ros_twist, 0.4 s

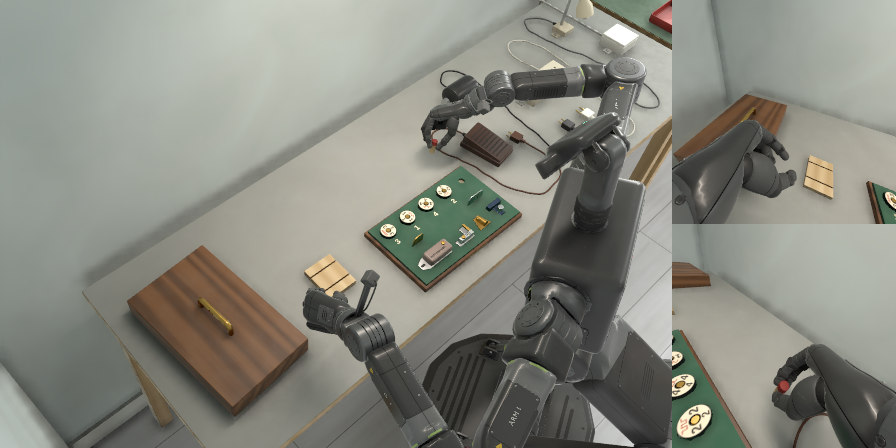R 439 -336 84, 7 39 -92, 100 3 9, 8, tips 16 34 124, 24 56 125, 7 58 125, -10 43 56, -22 41 51. L 477 264 181, 15 -69 -70, -98 -21 0, 7, tips 15 -31 125, 15 -63 125, 6 -44 74, -10 -41 66, -22 -40 59. Base. Camera 191 958 1406, 23 -56 -80, -91 -41 3

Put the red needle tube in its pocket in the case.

right_twist: {linear: {x: -0.185, y: 0.066, z: -0.006}, angular: {x: 0.00, y: 0.00, z: 0.23}}
right_gripper: {position: 0.000}
right_thumb: {thumb_x: -0.003, thumb_y: 0.000, thumb_z: 0.000}
right_index: {index_x: 0.000, index_y: 0.000, index_z: 0.000}
right_middle: {middle_x: 0.000, middle_y: 0.000, middle_z: 0.000}
right_ring: {ring_x: 0.000, ring_y: 0.000, ring_z: 0.000}
right_little: {little_x: 0.000, little_y: 0.000, little_z: 0.000}
left_twist: {linear: {x: -0.002, y: 0.000, z: 0.001}, angular: {x: 0.00, y: 0.00, z: 0.00}}
left_gripper: {position: 0.007}
left_thumb: {thumb_x: 0.000, thumb_y: 0.000, thumb_z: 0.000}
left_index: {index_x: 0.000, index_y: 0.000, index_z: 0.000}
left_middle: {middle_x: 0.000, middle_y: 0.000, middle_z: 0.000}
left_ring: {ring_x: 0.000, ring_y: 0.000, ring_z: 0.000}
left_little: {little_x: 0.000, little_y: 0.000, little_z: 0.000}
cmd_vel: {linear: {x: 0.000, y: 0.000}, angular: {z: 0.000}}
